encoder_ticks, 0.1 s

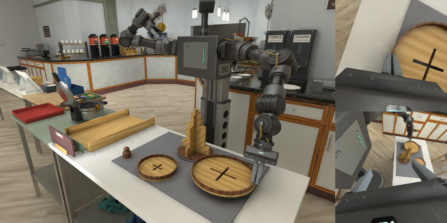R joints 101 43 -41 132 -64 38 -86, 330 -92 554, -10 78 -62, 89 35 29, 110. L joints 83 68 -123 64 -29 5 -66, 537 693 58, 40 11 -91, 30 -95 2, 3. Torso joints 801. Base. Camera 1197 986 561, -60 -73 -33, -77 64 -2
3192,2538,1579,3548,1315,2485,1069,110,2989,2817,651,2781,1721,2107,1295,3,801,0,0,2048

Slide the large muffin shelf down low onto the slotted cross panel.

3192,2540,1580,3550,1316,2486,1070,110,3006,2829,654,2802,1707,2103,1293,0,801,0,0,2048
